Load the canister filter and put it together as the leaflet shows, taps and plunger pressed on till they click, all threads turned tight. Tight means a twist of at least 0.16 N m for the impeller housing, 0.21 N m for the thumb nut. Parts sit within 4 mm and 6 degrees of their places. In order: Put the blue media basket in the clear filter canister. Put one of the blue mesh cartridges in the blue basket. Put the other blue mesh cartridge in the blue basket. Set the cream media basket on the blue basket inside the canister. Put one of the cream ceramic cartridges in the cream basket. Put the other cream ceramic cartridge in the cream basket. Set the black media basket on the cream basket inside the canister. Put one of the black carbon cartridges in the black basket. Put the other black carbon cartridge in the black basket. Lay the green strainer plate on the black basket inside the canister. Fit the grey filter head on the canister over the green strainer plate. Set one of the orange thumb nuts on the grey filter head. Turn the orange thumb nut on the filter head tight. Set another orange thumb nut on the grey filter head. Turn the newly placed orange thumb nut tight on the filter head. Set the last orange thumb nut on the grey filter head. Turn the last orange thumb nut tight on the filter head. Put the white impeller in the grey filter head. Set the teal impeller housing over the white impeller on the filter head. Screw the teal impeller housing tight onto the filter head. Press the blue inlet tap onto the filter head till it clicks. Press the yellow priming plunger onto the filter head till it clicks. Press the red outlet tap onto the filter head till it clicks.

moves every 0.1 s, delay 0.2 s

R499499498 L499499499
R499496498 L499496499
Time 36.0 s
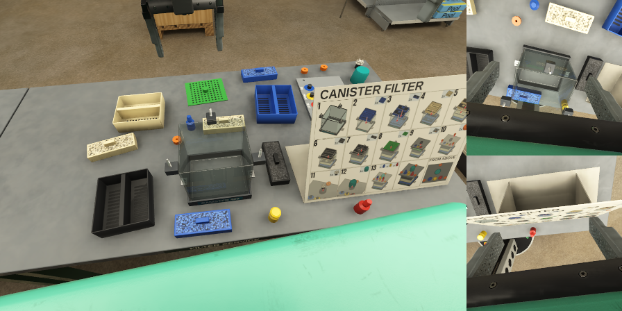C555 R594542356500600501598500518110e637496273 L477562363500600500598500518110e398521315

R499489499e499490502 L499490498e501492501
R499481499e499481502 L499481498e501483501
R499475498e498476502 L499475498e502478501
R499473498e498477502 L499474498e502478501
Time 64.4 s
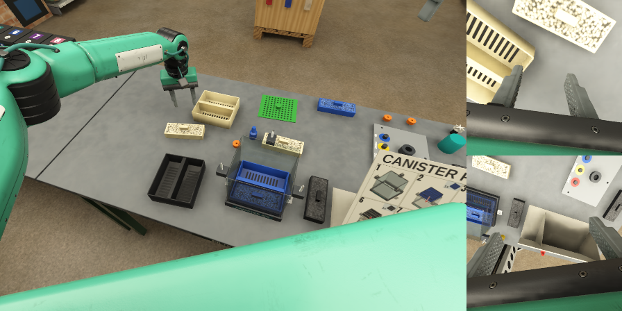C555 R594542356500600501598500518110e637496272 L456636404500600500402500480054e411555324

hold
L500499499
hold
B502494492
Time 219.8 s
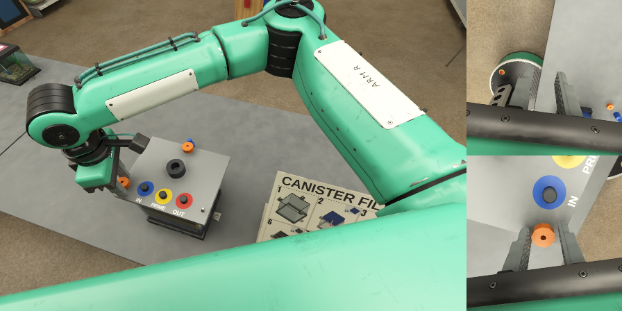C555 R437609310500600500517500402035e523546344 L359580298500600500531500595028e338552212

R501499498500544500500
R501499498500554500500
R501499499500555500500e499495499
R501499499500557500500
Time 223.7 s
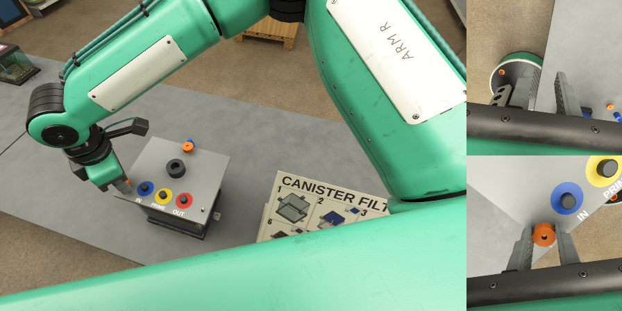C555 R437610310500600500558500418037e519519336 L359580298500600500531500595028e338552212

R501498500500447500500e501515506
R501498499500443500500
R501499498499443500500e501515505
R501499499499444500500
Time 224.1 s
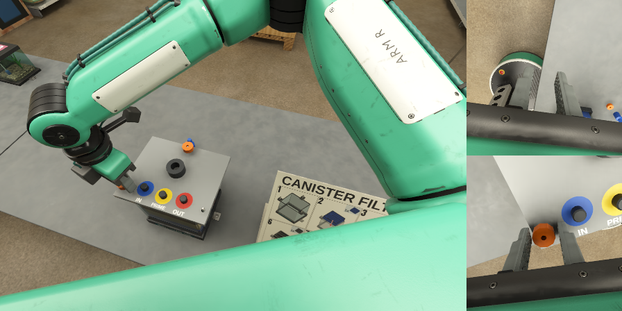C555 R437610310500600500591500459034e520524338 L359580298500600500531500595028e338552212

R501499500500444500500e501513504
R501499499500443500500
R501500498500443500500e500512503
R501499499500444500500
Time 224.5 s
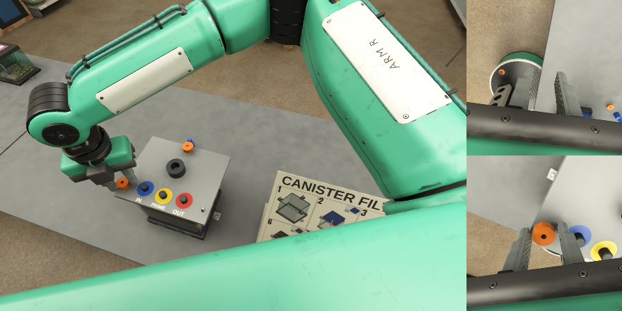C555 R437609310500600500592500540034e521530340 L359580298500600500531500595028e338552212

R501499499500443500500e500510502
R501500499499444500500
R501499499499443500500e501508502
R501499499500444500500
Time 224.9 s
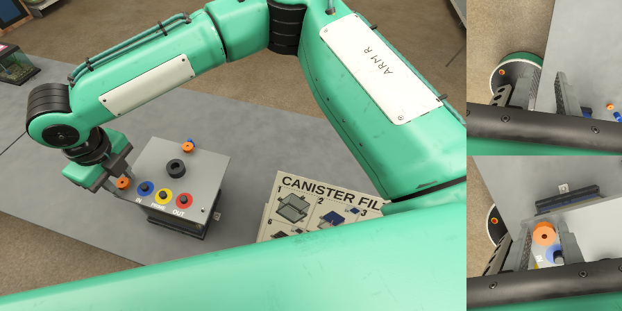C555 R437609310500600500531500595034e522534342 L359580298500600500531500595028e338552212

R502499499500444500500
R502500499500444500500e501509502
R501499500500444501500
R501499499500443500500e500506501
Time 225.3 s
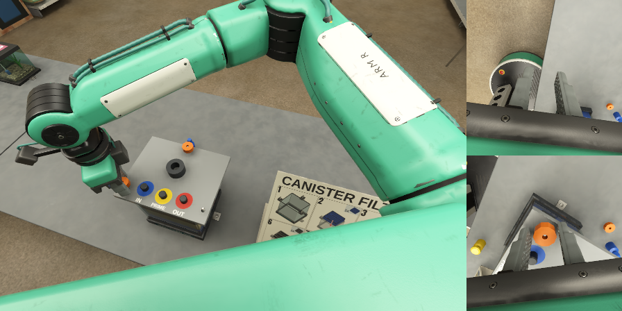C555 R437609310500600500450500586034e522538343 L359580298500600500531500595028e338552212

R501499499499443500500
R501499499499443500500e498507500
R501499499500444500500
R501499499500444501500e499505500
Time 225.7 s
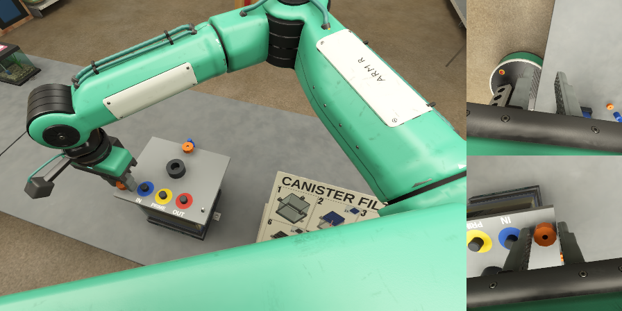C555 R437610310500600500402500520034e523541343 L359580298500600500531500595028e338552212

R501499499500444501500
R502499499500443500500
R502499499500444500500e499504500
R501500499499443500500
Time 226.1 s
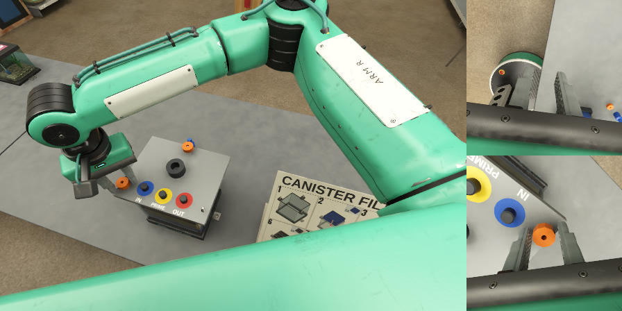C555 R437609310500600500419500441034e523543343 L359580298500600500531500595028e338552212

R501499500499443500500
R501499499500447500500e499504500
R501499499500466501500
hold
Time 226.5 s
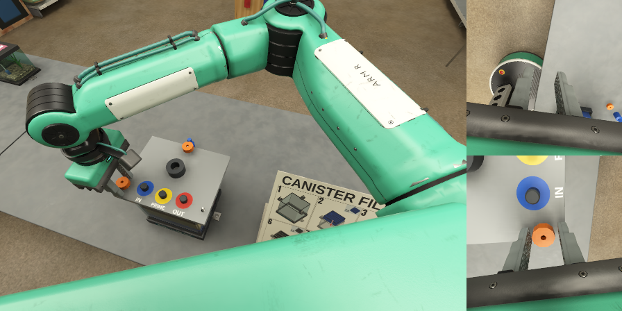C555 R437609310500600500489500401034e523546344 L359580298500600500531500595028e338552212

R501499499500498500500
hold
hold
R502499500500501500484
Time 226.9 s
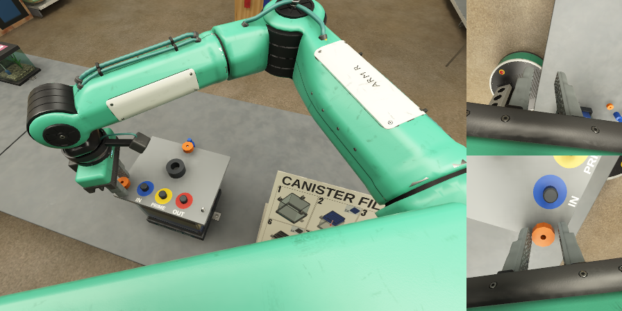C555 R437609310500600500519500402034e523546344 L359580298500600500531500595028e338552212

R502499500500506500500
R502499498500525500500
R502499498500545500500e498498499
R502499498500554500500
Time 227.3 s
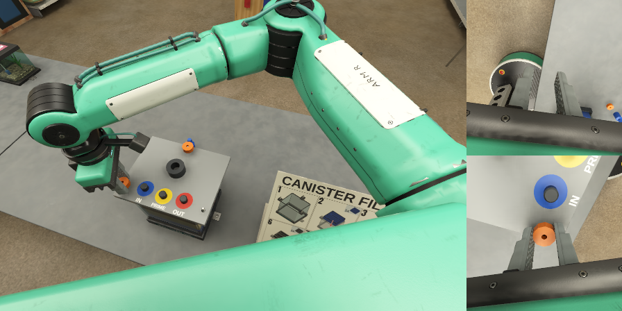C555 R437609310500600500516500401026e523546344 L359580298500600500531500595028e338552212

R502499498501557500500e498496499
R502499499501557500500e499493499
R502499499500557500500
R502500499500556500500
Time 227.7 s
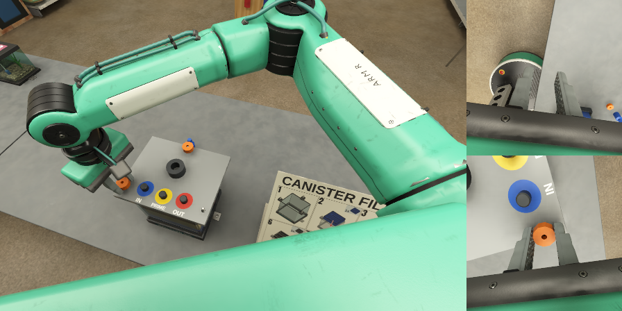C555 R437609310500600500446500416026e523545343 L359580298500600500531500595028e338552212

R502500499500556500500e497494498
R502500499501557499500
R502500499501557499500
R502500499500556500500
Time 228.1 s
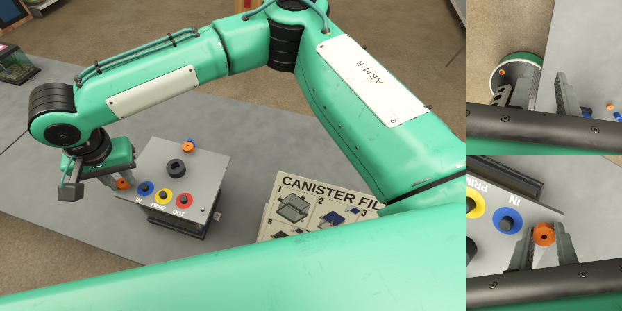C555 R437609310499600500401499483026e523542343 L359580298500600500531500595028e338552212

R502500499500556500500e497494498
R502500499500557500500
R502500499500557499500
R502500499500557499500e496492497
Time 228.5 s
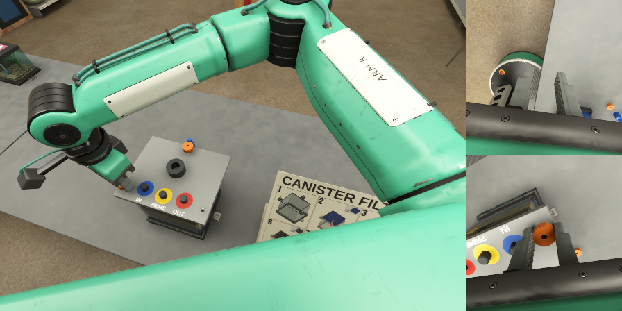C555 R437609310499600500422500562026e523540343 L359580298500600500531500595028e338552212

R502500499500557500500
R502500499501557500500
R502500499501557500500e497492497
R502500499500556500500
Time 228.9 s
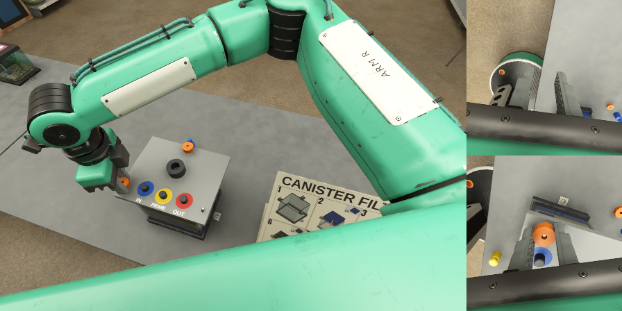C555 R437610310500600500493500600026e522536342 L359580298500600500531500595028e338552212

R502500499500556500500e497492497
R502500499500556500500
R502500499500557500500e497489496
R502500499500556499500
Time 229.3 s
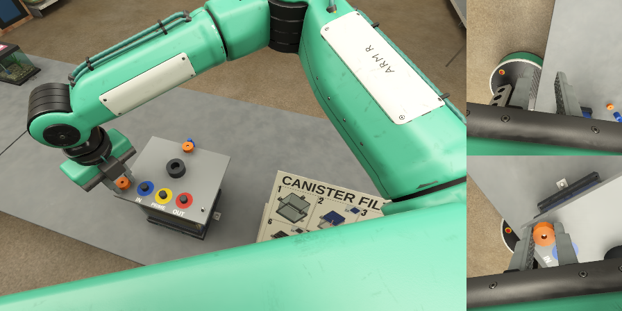C555 R437610310500600500569500572025e522532341 L359580298500600500531500595028e338552212

R502500499501556499500
R502500500501556499500e495487494
R502500500500557499500
R502500500500557499500
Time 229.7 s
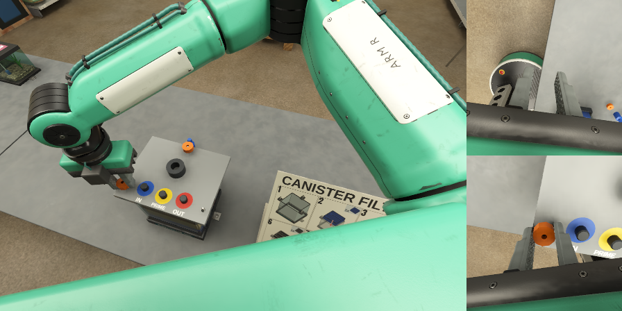C555 R437610310499600500600501497025e521528340 L359580298500600500531500595028e338552212

R502500500500553499500e495486493
R502500500500533499500
R503500500500513499500
hold
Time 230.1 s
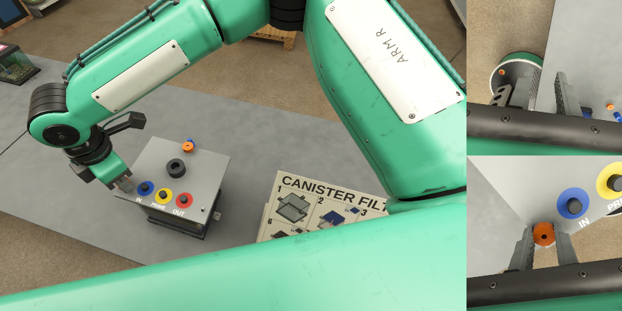C555 R437610310499600500566500425025e520522337 L359580298500600500531500595028e338552212

hold
R502499499500500500500
hold
hold
hold
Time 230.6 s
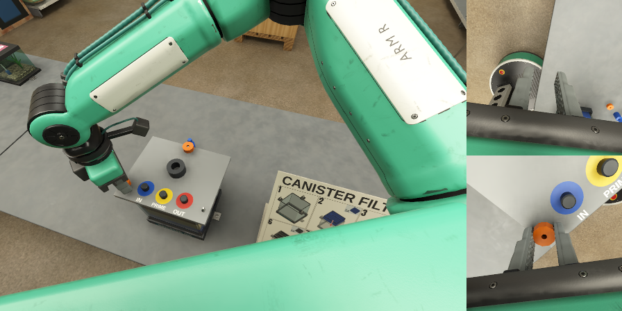C555 R437610310499600500557500418025e520520337 L359580298500600500531500595028e338552212

R501499499500500500500
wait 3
R502499499500499500510
R502499499500498500500
R502499500500494500500
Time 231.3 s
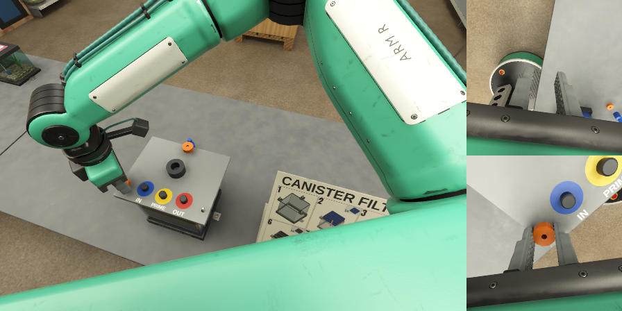C555 R436610310499600500557500418025e519520336 L359580298500600500531500595028e338552212

R502499500500476500500
R501499499500457500500
R501499499500446500500e500515505
R501499499500445500500
